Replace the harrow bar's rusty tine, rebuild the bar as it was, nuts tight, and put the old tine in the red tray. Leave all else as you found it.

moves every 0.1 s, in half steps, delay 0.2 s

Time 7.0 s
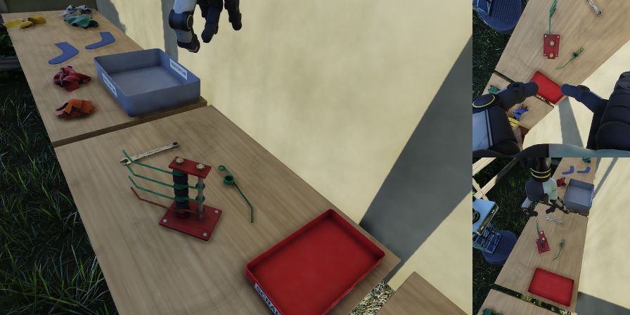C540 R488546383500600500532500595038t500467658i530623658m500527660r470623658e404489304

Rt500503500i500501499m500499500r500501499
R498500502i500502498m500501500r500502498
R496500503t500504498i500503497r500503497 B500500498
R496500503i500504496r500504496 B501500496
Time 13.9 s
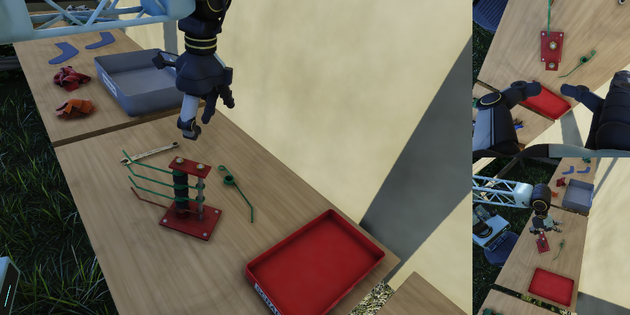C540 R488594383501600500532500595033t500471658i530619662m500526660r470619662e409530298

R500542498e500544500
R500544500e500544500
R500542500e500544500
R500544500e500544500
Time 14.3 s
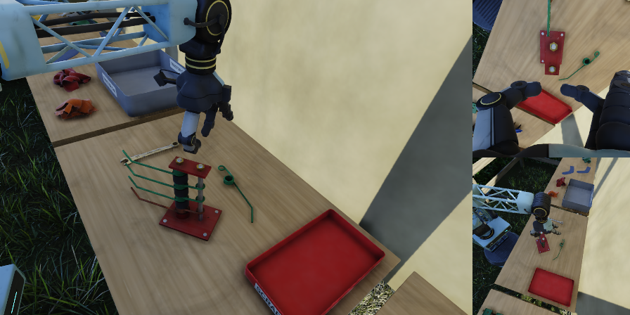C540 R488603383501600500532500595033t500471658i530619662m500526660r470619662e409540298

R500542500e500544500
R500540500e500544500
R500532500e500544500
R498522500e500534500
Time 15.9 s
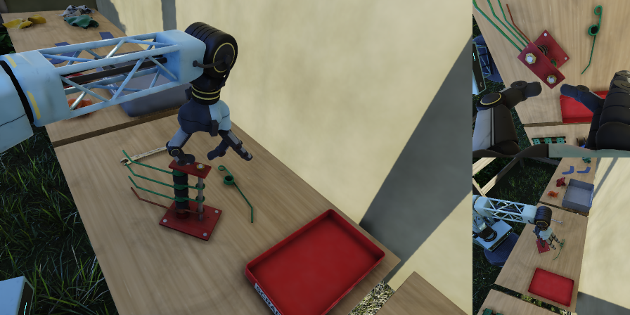C540 R488618383494600501594505534033t500471658i530619662m500526660r470619662e410556301

R500506500499590506500
R500506498499590508500
R502504500499590506500
R502508500499578506500
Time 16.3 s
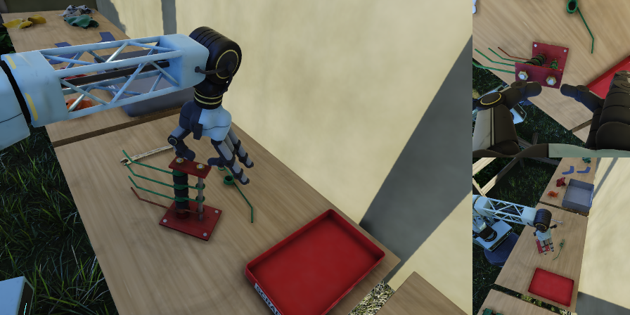C540 R488619383492600505595509470033t500471658i530619662m500526660r470619662e408556303

R500514500501558504500
R502524498500534502500
R500532500500514500500
R500530500
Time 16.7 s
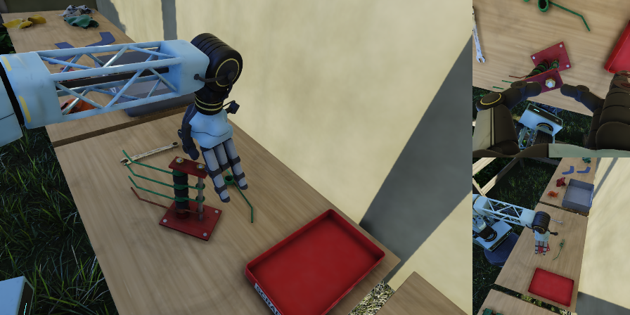C540 R489621383492599509568512428033t500471658i530619662m500526660r470619662e406555303

hold
hold
hold
Rt500502500m500500502
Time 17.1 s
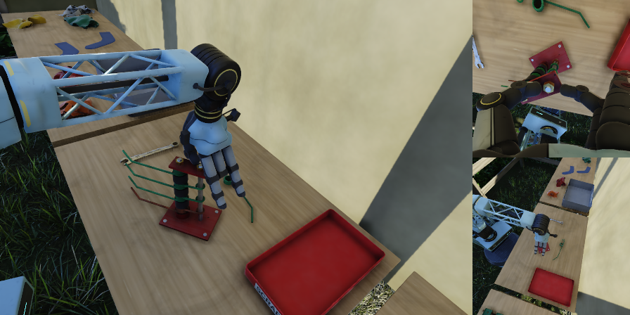C540 R489625383492599509566512426031t500471658i530619662m500525659r470619662e405555303

Rt500505500m500497502
hold
Rt500505499m500496501
R498504502t500500499m500496501
Rt500498500m500496501
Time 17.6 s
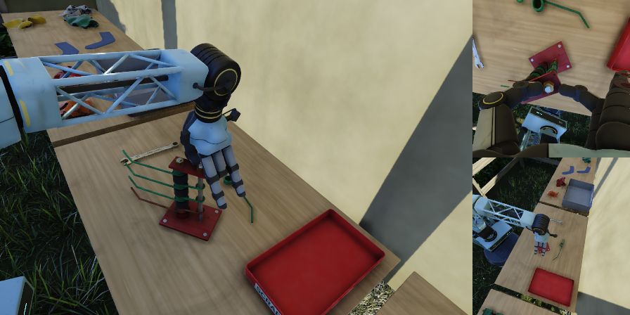C540 R489625383492599509566512426026t500474658i530619662m500523659r470619662e405555303

Rt500498500m500496501
Rm500496501
Rm500496501
Rm500496501
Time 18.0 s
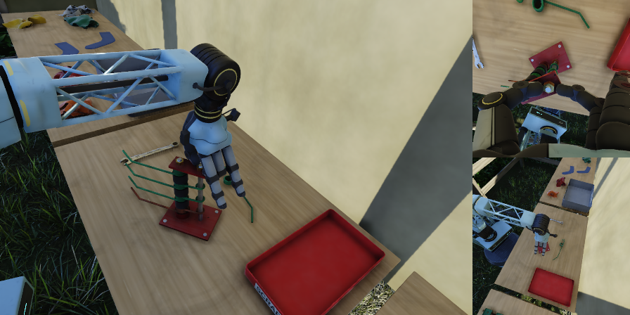C540 R489625383492599509566512426022t500474658i530619662m500519659r470619662e405555303

Rm500496501
Rm500496501
Rt500504499m500499500
Rt500508497i500503497m500493496r500503498
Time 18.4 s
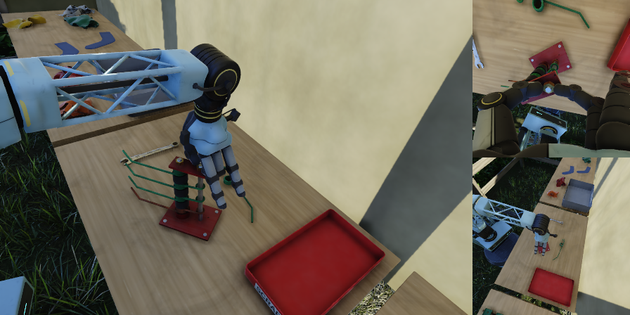C540 R489625383492599509566512426017t500473658i530619662m500514659r470619662e405555303

Rt500513494i500499500m500485491r500499500
Rt500515493i500496503m500480488r500495504
R500502500500492500500i500495504r500492506
R500502502500460500500t500514494i500496503m500478486r500492506
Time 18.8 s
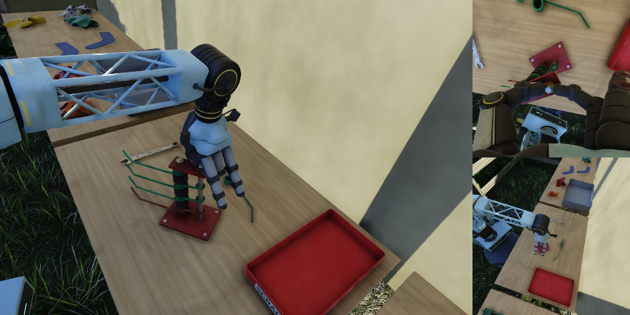C540 R489625383492599509566512426013t500477657i530617664m500513659r470620662e405555303

R500504502500426500500m500477486r500492505e531512501
R500504502500408500500i500498501r500492505
R500504502500406500500i500498501m500477485r500492505
R500504502500406500500i500498501r500492505
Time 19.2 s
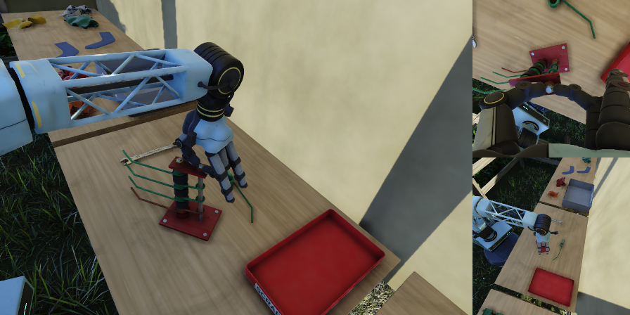C540 R489625383490599506587512452012t500478657i530610669m500513660r470609669e408556303

R500506502500404500500i500496503
R498506502500402500500i500495503
R498506500500402500500
R498506500500402500500t500513494i500501499m500476484
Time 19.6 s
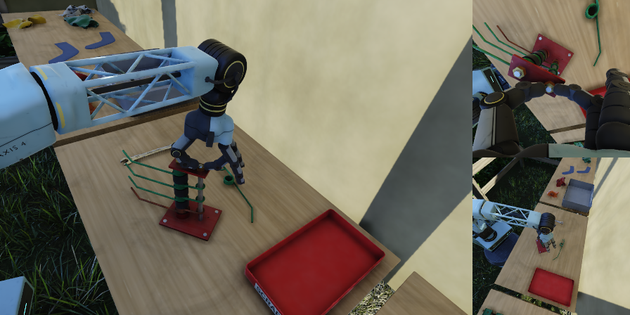C540 R489625384488599498598512517012t500478657i530607671m500514660r470601674e414559304

R498506500500402500500i500499500m500477485
R498506498500402500500e510502490
R498506498500404498500i500496502m500476484
R498506498500404498500i500496502
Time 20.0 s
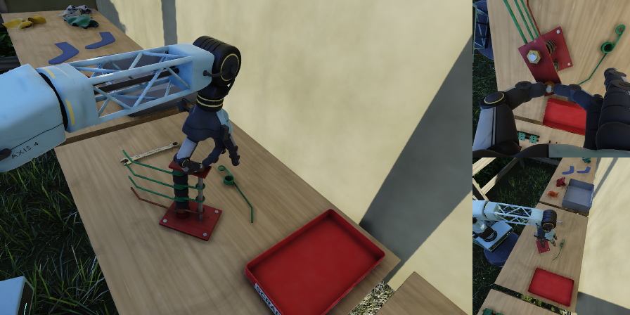C540 R488625385492599491564512576012t500478657i530604672m500514660r470600674e417560305

R498506498498406500500
R499506496498406500500i500496502
R499506496500406500500
R499506496500410500500
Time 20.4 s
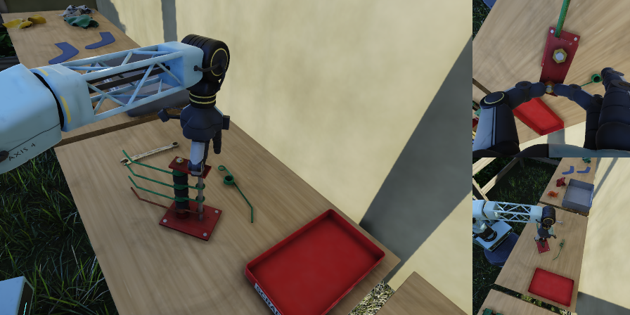C540 R488625385500599488502512599012t500478657i530600674m500514660r470600674e417560302

R501506496500440500500
R502506498500474500500
hold
hold
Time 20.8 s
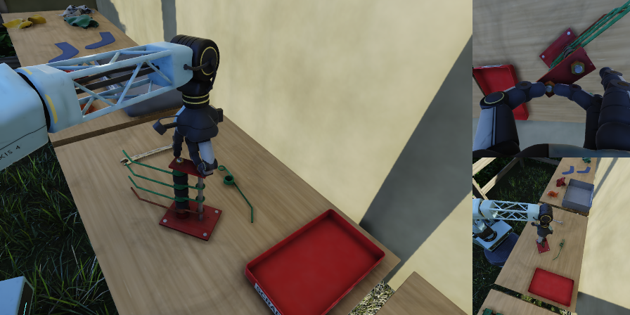C540 R487625385506599489455512588012t500478657i530598675m500514660r470600674e415558299

Rt500510496i500499500m500480487
Rt500504499m500492496
R504504497t500499500i500501500m500499500
R504502497i500501500m500501500
R504488497500502500500t500498500e508502497
R502470498502506502500m500501500
R502468498504522501500t500497500m500502500
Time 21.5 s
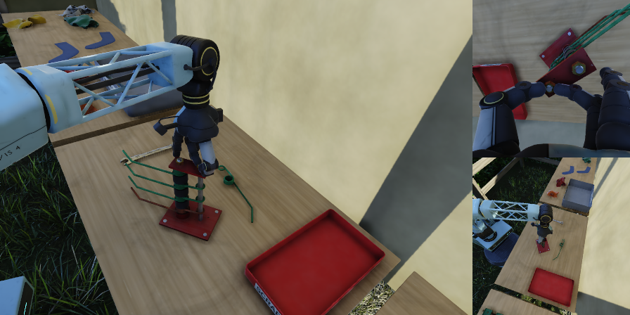C540 R488625384506599489453512587014t500478657i530598675m500515660r470600674e415558298

R502478498509538503500t500494500i500511494m500508500r500510494
R502488498511550504500t500492501i500518488m500511500r500514491
R503490495513556504500t500495501i500519487r500514491
R502490498511552502500t500498501i500516488r500513491
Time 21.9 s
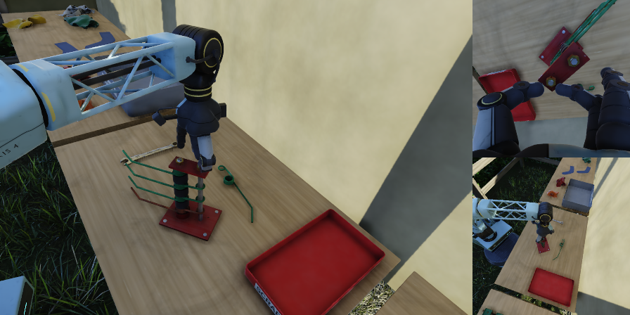C540 R488619384503600493470508595022t500474657i530603673m500519660r470604672e415558298

R502492498509542503500i500511492r500511491
R500496498506524501500i500507494r500508493
R500500498t500501500
hold
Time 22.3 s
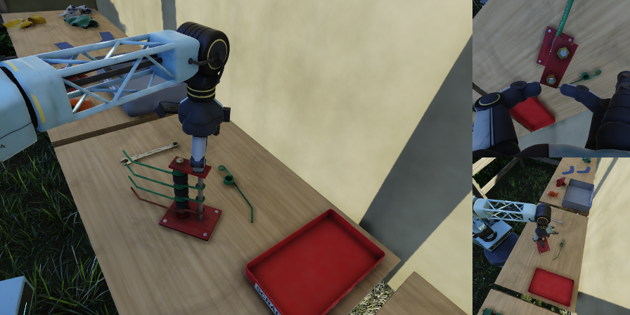C540 R488618384500600499504501600033t500471658i530622659m500526660r470619662e413557297

R500500500500500500500r500505496
Ri500501499
Rr500505496
R500500500500504500500
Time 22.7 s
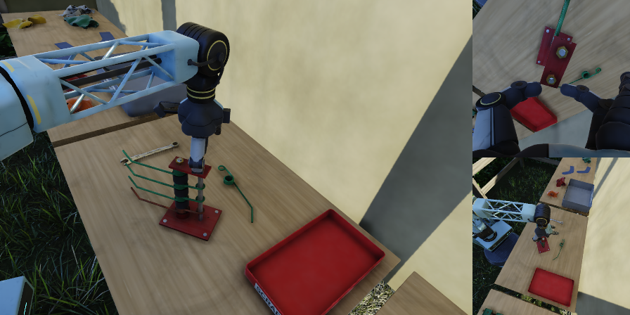C540 R488618384500600500505500600032t500471658i530624657m500526660r470621660e412556296

R494500501500526500500
R488502502502550498500
R485502505501568496500r500502498
R483500505501580496500
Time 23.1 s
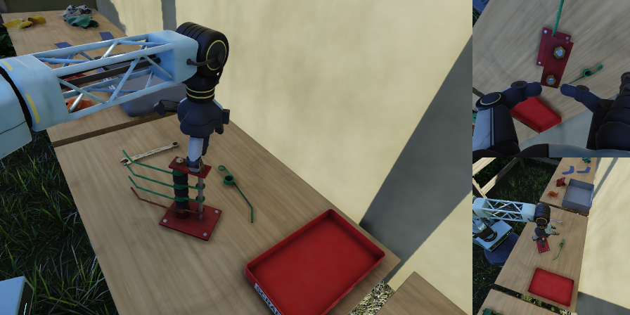C540 R487618384500600500518500598032t500471658i530624657m500526660r470623658e412556297

R483502505501584496500
R481502506503584495500
R481500506503584495500
R483502505501582496500
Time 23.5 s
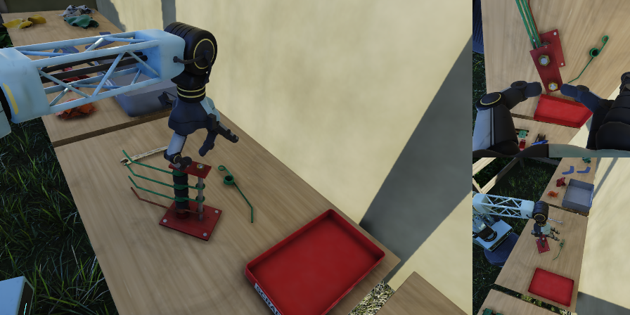C540 R484618385504600500568497573032t500471658i530624657m500526660r470623659e405554298

R483502505501582496500
R483502507501582496500
R483500505501580496500
R483500505501580496500
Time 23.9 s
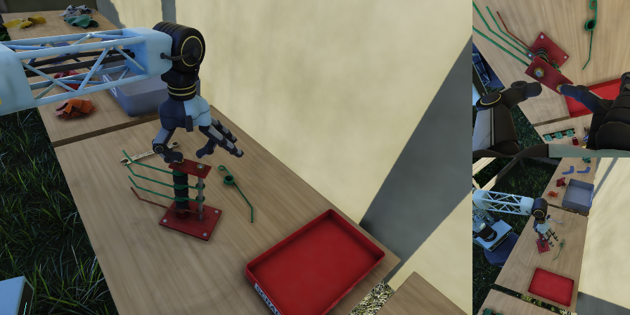C540 R481619386507600498597494522032t500471658i530624657m500526660r470623659e400552300

R483502505501580496500
R483502507501582496500
R483502507501582494500e497502507
R485506507501572496500
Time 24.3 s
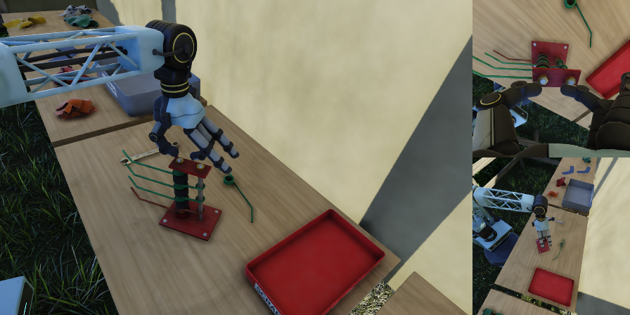C540 R477619387508600494595491472032t500471658i530624657m500526660r470623659e397552302

R488514502502554498500
R494524503502532498500
R498532500
R500528500
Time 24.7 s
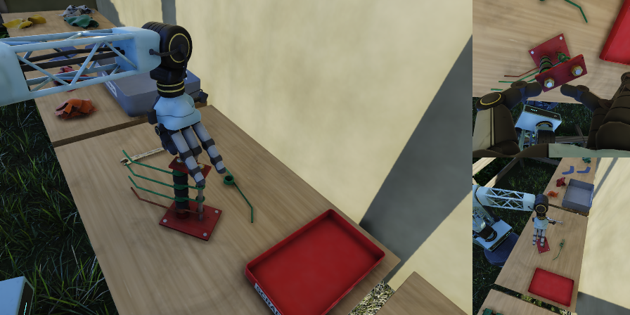C540 R474620388508599491569488428032t500471658i530625657m500526660r470623659e397552304

hold
hold
hold
Rt500501502m500498500r500502498
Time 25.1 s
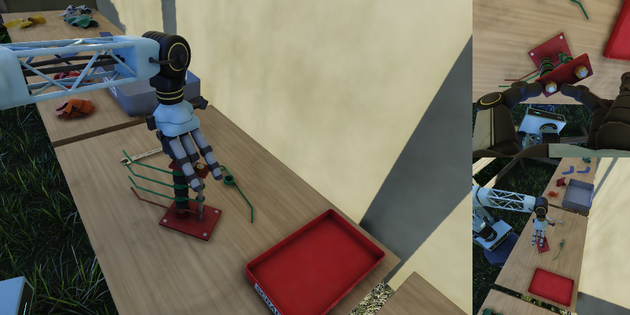C540 R474625389508599491565488425031t500472657i530625657m500526660r470623659e396552304

Rt500504501m500495500
Rm500495500
Rm500495500
Rt500503501m500495500
Rm500495500
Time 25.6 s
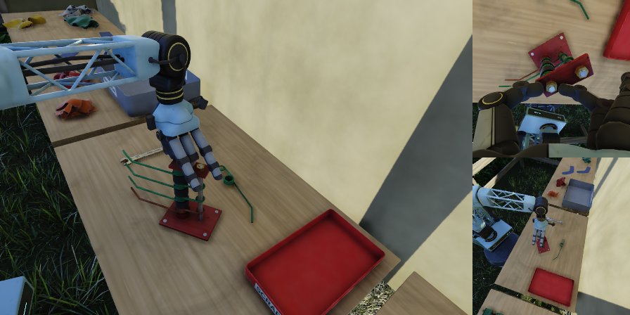C540 R474625389508599491565488425025t500475657i530625657m500522660r470622659e396552304

Rt500503501m500495500
Rt500503501m500500499
Rt500503501m500501500
Rt500504501
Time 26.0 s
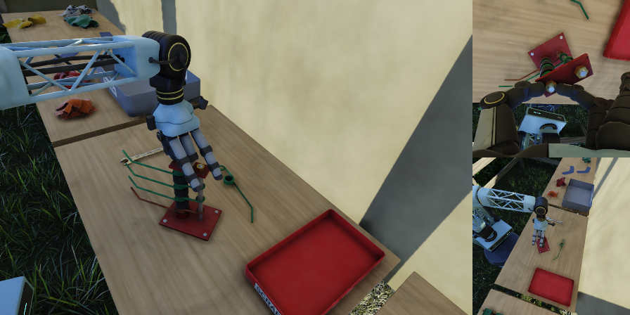C540 R474625389508599491565488425017t500478657i530625657m500518661r470622659e396552304

Rt500504500
Rt500499500m500499499
Rt500504497i500497503m500490495r500500499
Rt500509495i500495505m500481490r500497503
R502502500500492500500t500512493i500493506m500478487r500493505
R502502500500462500500i500492506m500481490r500493505
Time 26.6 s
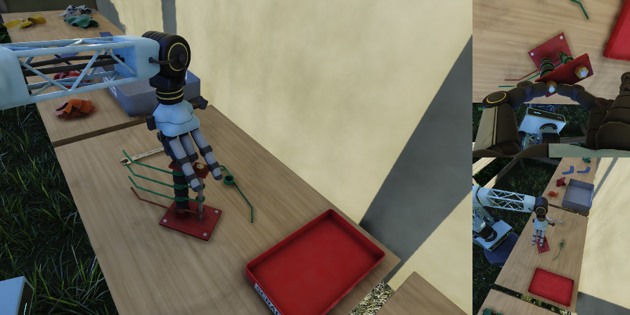C540 R474625389508599491565488425015t500480657i530624657m500518659r470622660e396552304

R502502500500432500500t500513493i500492506m500480489r500493505
R502502500500416500500i500492506m500479489r500492505
R502502500500414498500t500514493i500492505r500492505
R502502500500416498500i500492505r500492505
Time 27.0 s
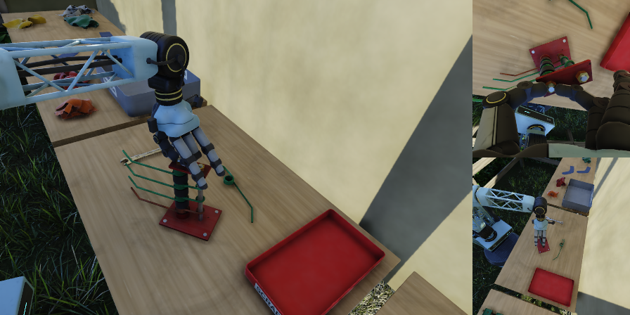C540 R474625389509599493577488437013t500481657i530616664m500516659r470614666e395552302

R502504500500418498500t500514492i500492505r500492505
R502504502500420500500i500492505r500492504
R502504502500420500500i500492505
R502504502500418500500
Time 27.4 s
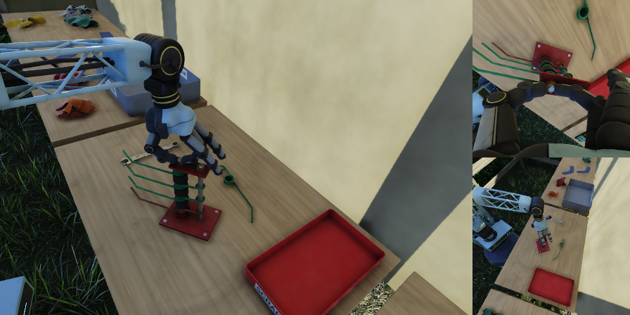C540 R474625389512599500599488499012t500481657i530606670m500516659r470604672e393550299

R500504502500418498500i500496502r500496502
R500504502500420498500
R500504502500420498500
R500504502500420500500i500498500
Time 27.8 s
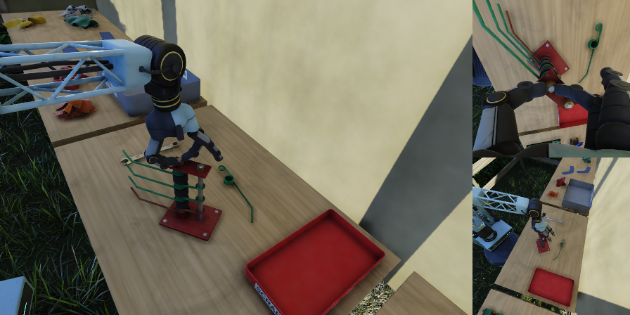C540 R474625389510599507584488553012t500481657i530599675m500516659r470598675e392550296

R500504502500420500500
R500504502500418500500i500498501e525506491
R500504502500416500500
R500504502500416500500
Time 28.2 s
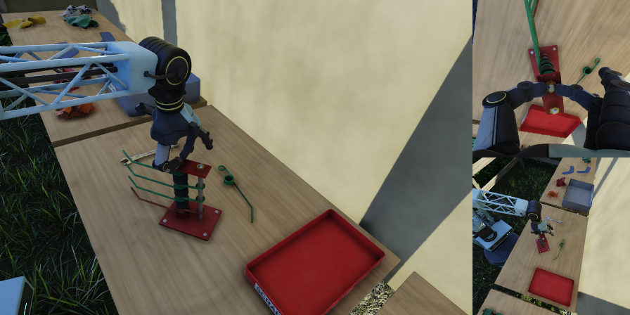C540 R474625389505599511542488590012t500481657i530596676m500516659r470595676e394550295

R500504502500414498500
R498504502500412500500
R498504502500430500500
R498504502500464500500
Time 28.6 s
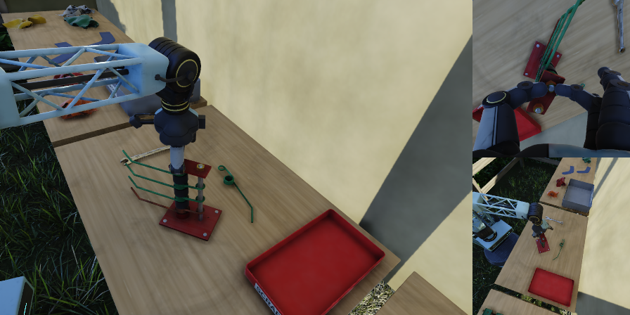C540 R474625389498599512484488598012t500481657i530595676m500516659r470595676e399552293

hold
R498504500500498500500
hold
hold
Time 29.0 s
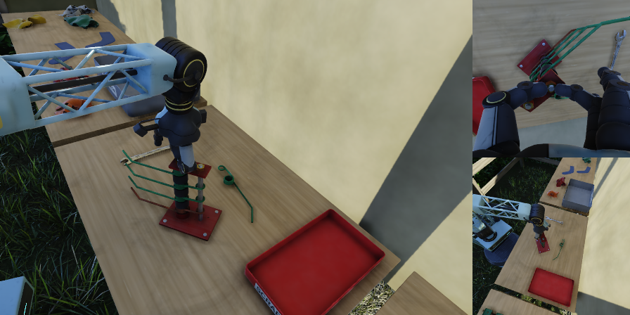C540 R474625389495599510454488588012t500481657i530595677m500516659r470595676e403553293

Rt500507496m500489495
Rt500500501m500499500
R498502500t500499500m500501500
Rt500499500
Rt500499499m500501500
R500500502t500498499m500502500
R500488502t500494500i500502499m500505500r500502499
R500474500t500490500i500515491m500510500r500515492
R500466500500502500500t500489501i500517491m500511501r500522487
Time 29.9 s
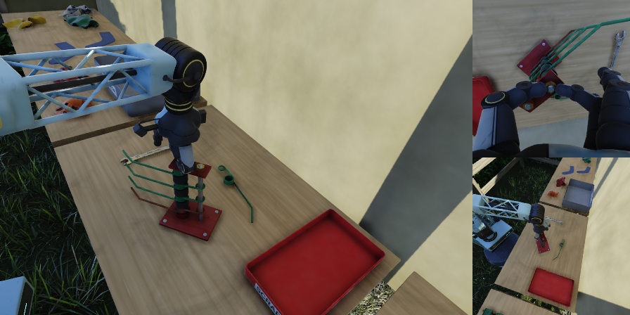C540 R474625389495599510454488588016t500479657i530595677m500518659r470595676e403553293

R503468504500508500500t500489501i500517490m500512501r500522485
R512480510496522501500t500489504i500516489m500511504r500515489
R517494515494536501500t500489509i500511491m500512509r500510492
R524502520492544499500t500489512i500510492m500508511
